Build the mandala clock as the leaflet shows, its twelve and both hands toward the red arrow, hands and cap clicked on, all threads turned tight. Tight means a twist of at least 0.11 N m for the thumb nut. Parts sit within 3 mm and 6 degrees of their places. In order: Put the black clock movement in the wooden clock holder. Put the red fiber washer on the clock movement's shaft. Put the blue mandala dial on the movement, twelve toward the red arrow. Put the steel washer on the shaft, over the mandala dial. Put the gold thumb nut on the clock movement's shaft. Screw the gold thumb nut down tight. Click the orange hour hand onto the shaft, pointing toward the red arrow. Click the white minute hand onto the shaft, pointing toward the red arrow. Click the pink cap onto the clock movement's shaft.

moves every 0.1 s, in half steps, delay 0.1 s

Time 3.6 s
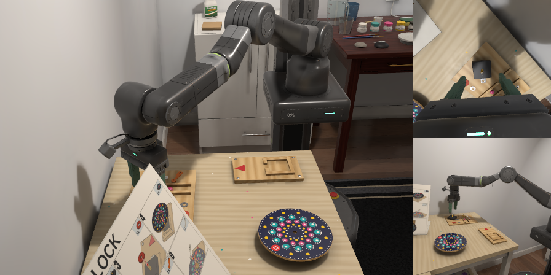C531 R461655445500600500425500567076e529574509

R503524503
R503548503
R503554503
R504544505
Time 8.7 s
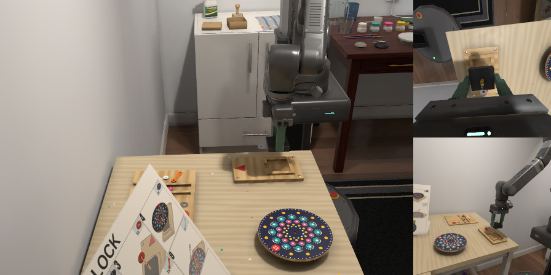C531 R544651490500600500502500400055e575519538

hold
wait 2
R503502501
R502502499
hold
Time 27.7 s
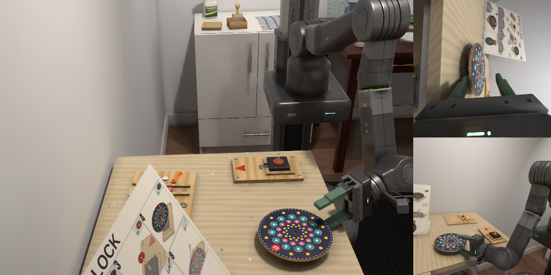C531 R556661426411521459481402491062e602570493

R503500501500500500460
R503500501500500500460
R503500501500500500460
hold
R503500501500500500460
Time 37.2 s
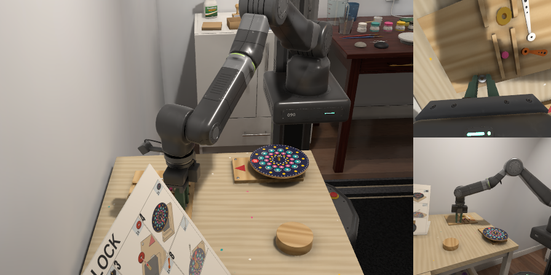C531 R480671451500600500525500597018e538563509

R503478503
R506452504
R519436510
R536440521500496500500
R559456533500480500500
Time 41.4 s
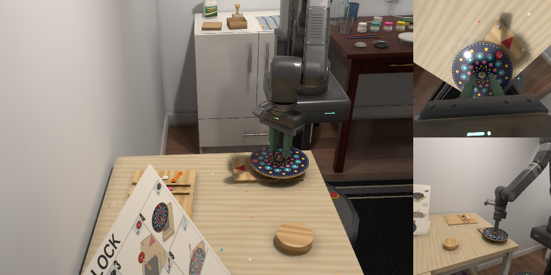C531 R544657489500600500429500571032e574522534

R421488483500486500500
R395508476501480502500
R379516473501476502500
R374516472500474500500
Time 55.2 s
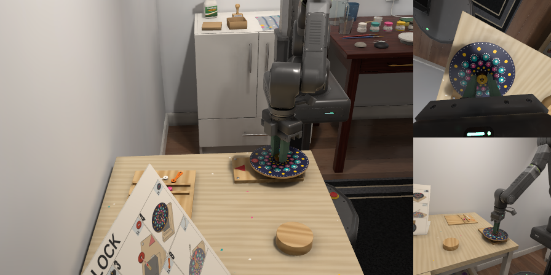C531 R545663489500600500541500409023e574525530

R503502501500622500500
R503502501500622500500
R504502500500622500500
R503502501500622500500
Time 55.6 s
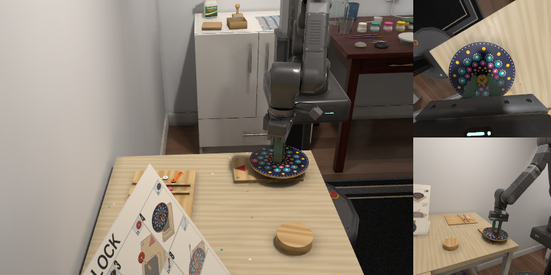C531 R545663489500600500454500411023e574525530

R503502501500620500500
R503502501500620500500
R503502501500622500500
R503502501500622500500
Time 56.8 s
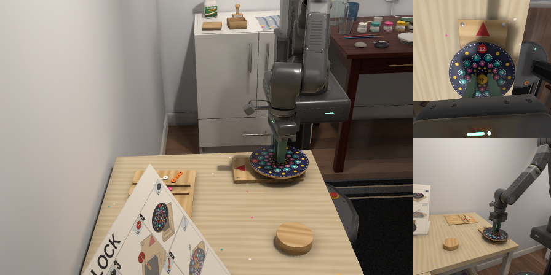C531 R545663489500600500500500600023e574525530

R503502501500622500500
R503502501500622500500
R503502501500622500500
R503502503500620500500
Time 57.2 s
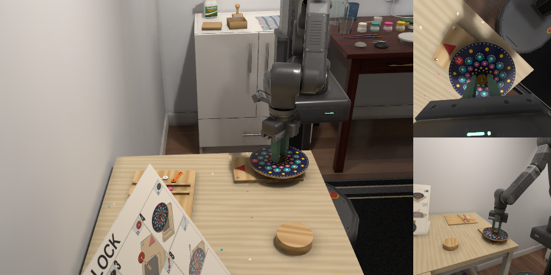C531 R545663489500600500584499553023e574525530

R503502503500612500510
R503502503500576500500
R503502501500526500500
R503502501500460500500
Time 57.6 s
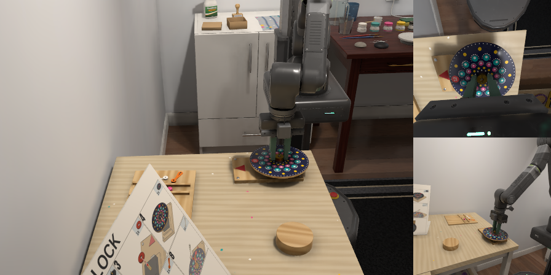C531 R545663489500600500600500501023e574525530

R503502501500408500500
R503502501500384500500
R503500501500380500500
R503500501500378500500
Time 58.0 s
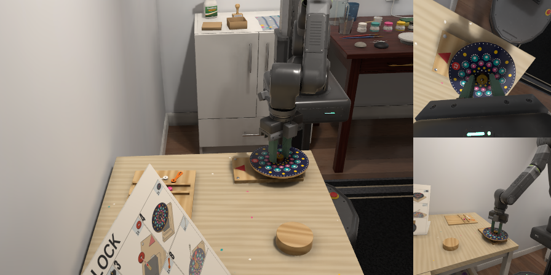C531 R545663489500600500578499562033e574525530

R503500503498378501500
R503502503500378500500
R503502501500378500500
R502502499500378500500
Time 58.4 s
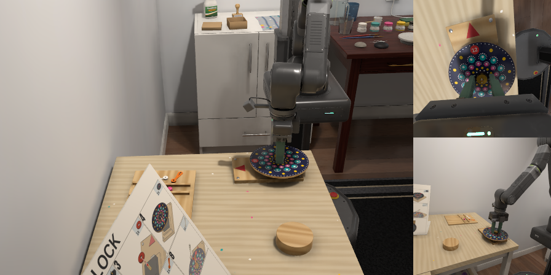C531 R545663489500600500501500600033e574525530

R501500502500380500500
R501500502500380500500
R503500501500378500500
R503502501500378500500
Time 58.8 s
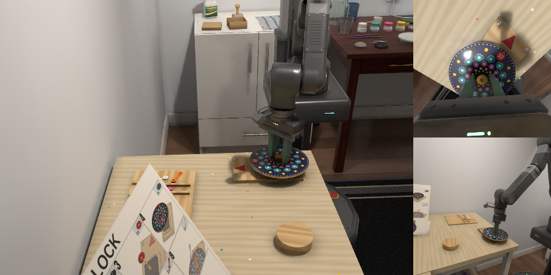C531 R545663489500600500423500564033e574525530

R503502503500378500500
R503500503500378500500
R503500501498378501500
R503500501498380501500
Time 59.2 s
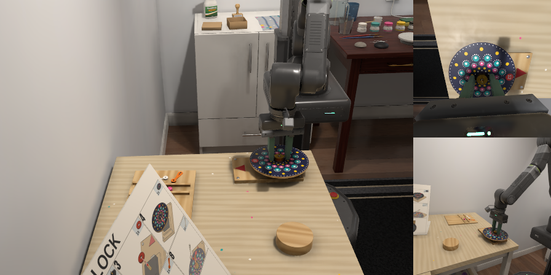C531 R545663489500600500402500479033e574525530

R503502501500380500500
R503502501501378502500
R503502501501378502500
R503500503500378500500
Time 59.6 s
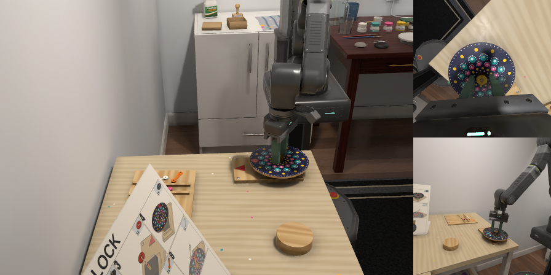C531 R545663489500600500454500411033e574525530

R503500501500380500500
R501500502500380500500
R503502501500378500500
R503502501500378500500
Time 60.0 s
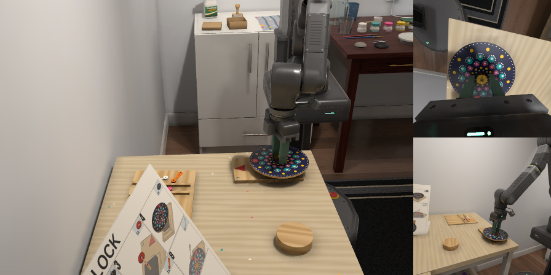C531 R545663489500600500540500408033e574525530

R503500501500386500485
R503500503500426500500
R503500503500470500500
hold
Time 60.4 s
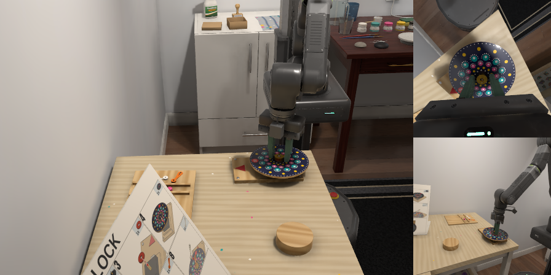C531 R545663489500600501588500453033e574525530

hold
R503502501
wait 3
R503502501498548501500
R503502501498598501500
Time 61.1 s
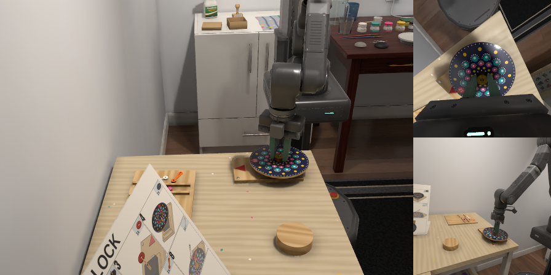C531 R545663489500600501589500453023e574525530

R503502501500620500500
R503502501500620500500
R503502501500620500500
R503502501500620500500
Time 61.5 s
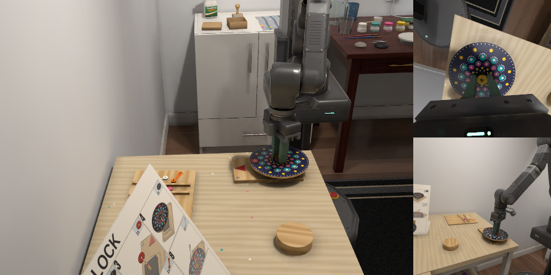C531 R545663489500600500519500402023e574525530

R503502501500622500500
R503502501500622500500
R503502501500620500500
R503502501500620500500
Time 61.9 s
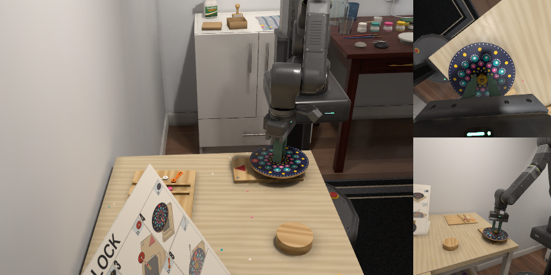C531 R545663489500600500436500423023e574525530

R503502501500622500500
R503502501500622500500
R503502503500620500500
R503502503500620500500
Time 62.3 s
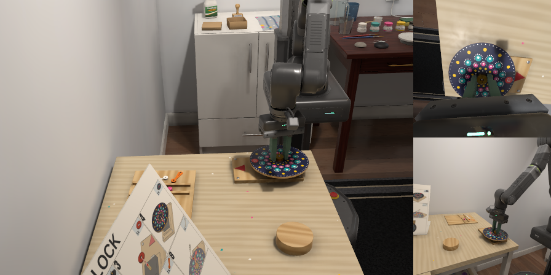C531 R545663489500600500400500490023e574525530

R503502503500622500500
R503502501500622500500
R503502501500620500500
R503502501500620500500
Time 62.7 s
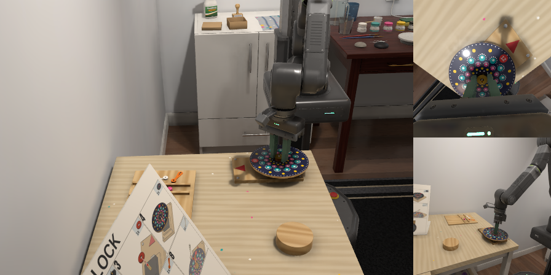C531 R545663489500600500430500571023e574525530

R503502501500622500500
R503502501500622500500
R503502501500622500500
R503502501498620501500
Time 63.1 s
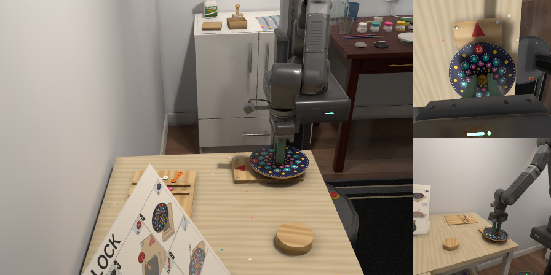C531 R545663489500600501511499599023e574525529

R503502501498620501500
R503502501500620500500
R503502501500622500500
R503502501500614500510
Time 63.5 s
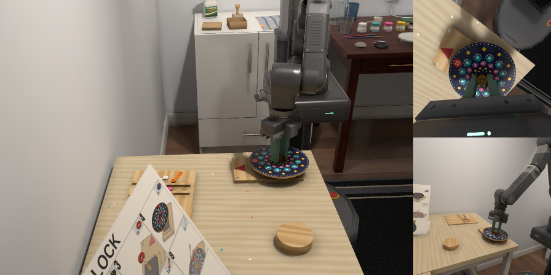C531 R545663489500600501584500555023e574525529

R503502501500576500500
R503502501500526500500
R503502501498460501500
R503502501498408501500
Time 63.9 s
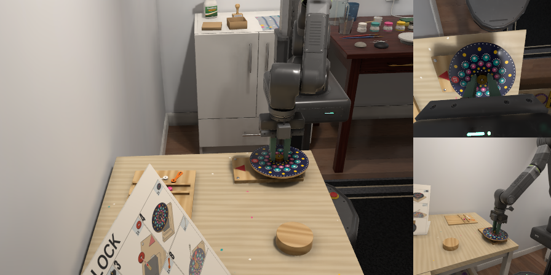C531 R545663489501600500600499503023e573525529

R503502501500382500500
R503500501500378500500
R503500501500378500500
R503500503500378500500
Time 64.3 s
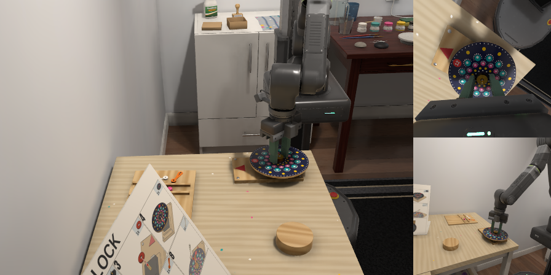C531 R545663489500600500562500579033e574525530

R503502503500378500500
R503502501500380500500
R503502501500380500500
R503500501498378501500
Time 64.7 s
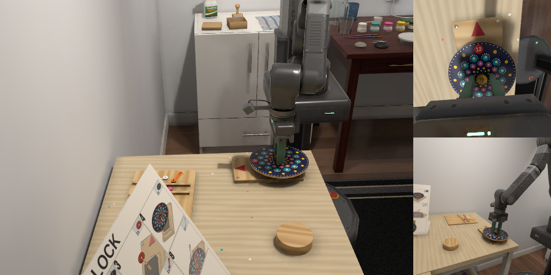C531 R545663489500600500489500599033e574525529

R503500501498378501500
R503500501501378502500
R503502501501380502500
R503502501500380500500
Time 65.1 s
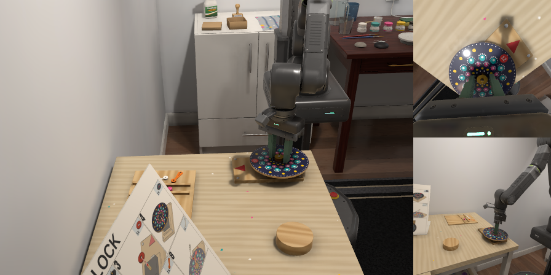C531 R545663489500600500410500543033e574525529

R501502504500378500500
R501500502500378500500
R503500501500378500500
R503500501500378500500
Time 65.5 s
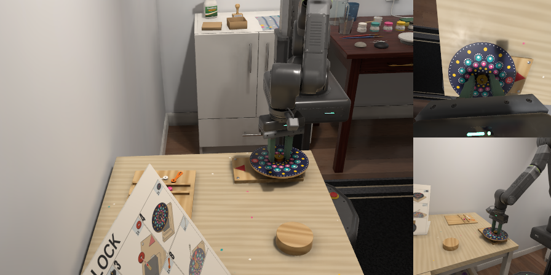C531 R545663489500600500405500468033e574525530

R503502501500380500500
R503502501500380500500
R503502503498378501500
R503500503498378501500
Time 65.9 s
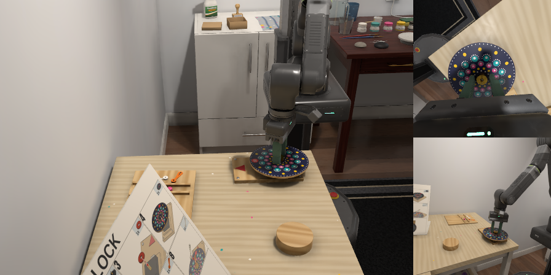C531 R545663489501600500465500406033e573525529

R503500501500378500500
R503500501500378500500
R503502501500380500500
R503502501498388501486
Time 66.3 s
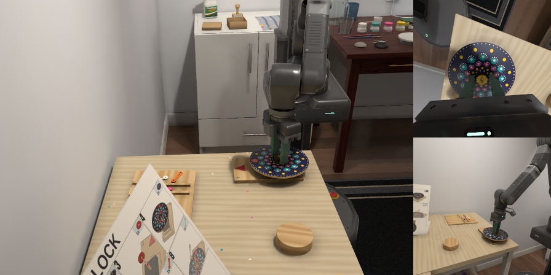C531 R545663489501600500552500414033e573525529

R503502501498426501500
R503500503500468500500
hold
hold
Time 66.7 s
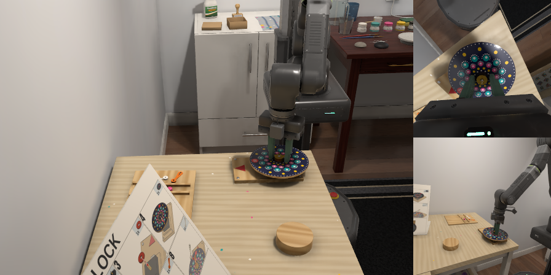C531 R545663489501600500589499455033e574525529

hold
hold
R503502501500500500495
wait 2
R503502501501550502500
R503502501501600502500
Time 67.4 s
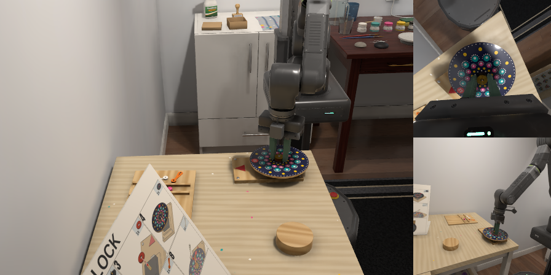C531 R545663489501600500589499455023e573525529

R503502501500620500500
R503502501500620500500
R503502501501622502500
R503502501501622502500
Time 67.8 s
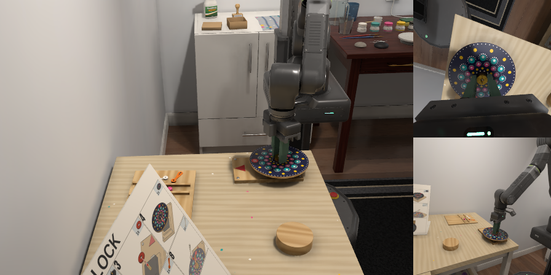C531 R545663489501600500520500402023e574525529

R503502501500622500500
R503502501500620500500
R503502501500620500500
R503502501500622500500
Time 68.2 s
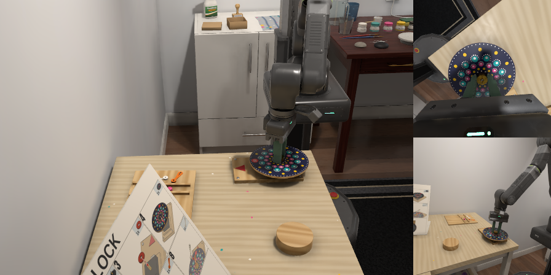C531 R545663489500600500445500416023e574525529

R503502501500622500500
R503502501500622500500
R503502503500622500500
R503502503500622500500
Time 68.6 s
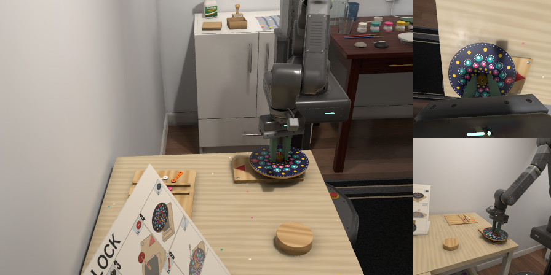C531 R545663489500600500400500501023e574525529

R503502503500622500500
R503502503499622498500
R503502503499622498500
R503502501500622500500
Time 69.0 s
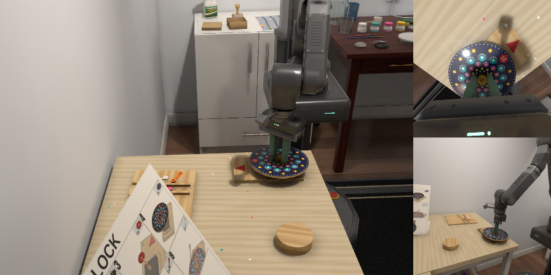C531 R545663489500600500430500571023e574525529

R503502501500622500500
R503502501500620500500
R503502501500620500500
R503502501500622500500
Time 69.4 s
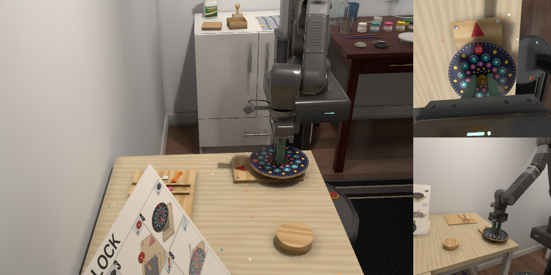C531 R545663489500600500511500599023e574525529

R503502501500622500500
R503502501500622500500
R503502501500622500500
R503502501500614500510
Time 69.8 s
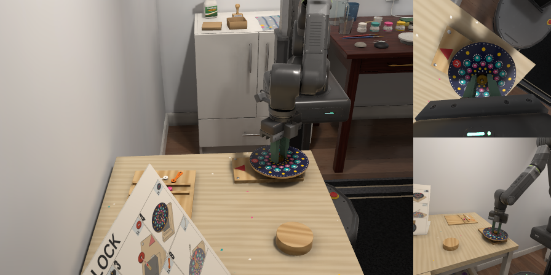C531 R545663489500600500584500554023e573525529

R503502501500576500500
R503502501500526500500
R503502501500464500500
R503502501500416500500
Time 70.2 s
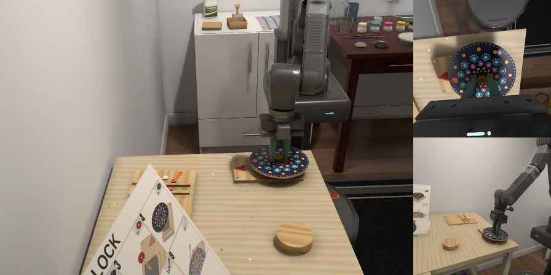C531 R545663489500600500600500501032e573525529

R503500501500394500500
R503500501498388501500
R503500501498388501500
R503502503500390500500
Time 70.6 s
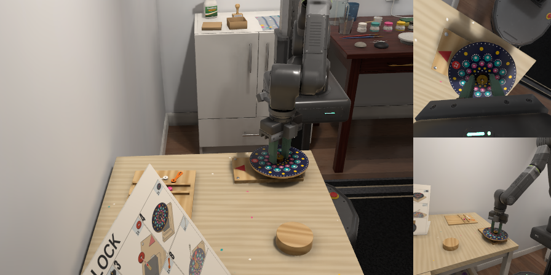C531 R545664489500600500576500565033e573525529

R503502503500390500500
R503502501500390500500
R503500501500388500500
R503500501500388500500
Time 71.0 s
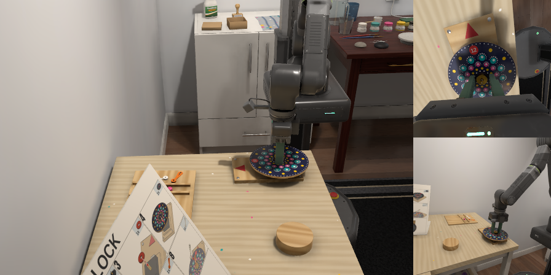C531 R545664489500600500505500600033e573525529

R503500501500390500500
R503500501500390500500
R503502501498388501500
R503502501498388501500
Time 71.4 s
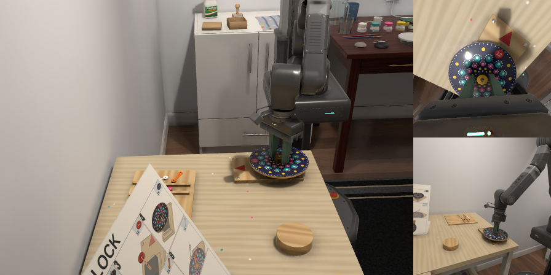C531 R545663489500600500430500572033e574525529

R501500502501390502500
R501500502501390502500
R503502503500390500500
R503502503500396500482
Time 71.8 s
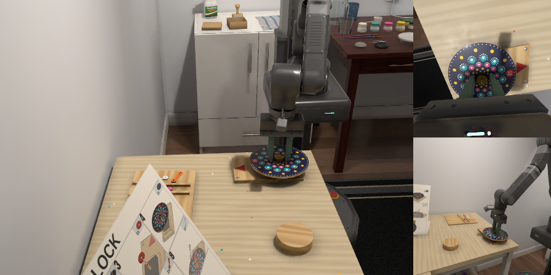C531 R545663489500600500400500499033e574525529

R503500501500432500500
R503500501500472500500
hold
hold
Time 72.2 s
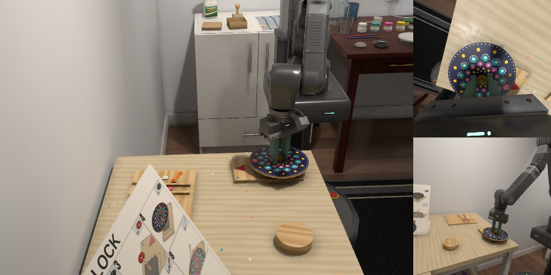C531 R545663489500600500413500450023e573525529

hold
hold
R503502501500548500500
R503502501500598500500
R503502501500618500500
